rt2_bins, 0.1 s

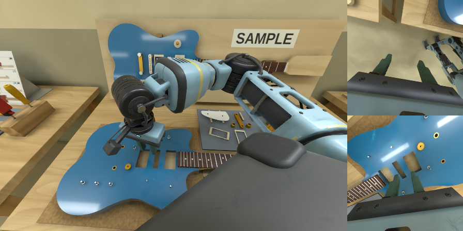R 395 -75 954, 0 0 -100, 77 63 0, 31. L 354 400 1031, 0 0 -100, -59 -81 0, 70. Base. Head -32 45. Camera 187 -43 1303, 60 -37 -71, -53 -85 0

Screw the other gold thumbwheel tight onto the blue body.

0 126 109 127 127 129 148 184 128 128 128 128 128 128 95 128 128 128 128 128
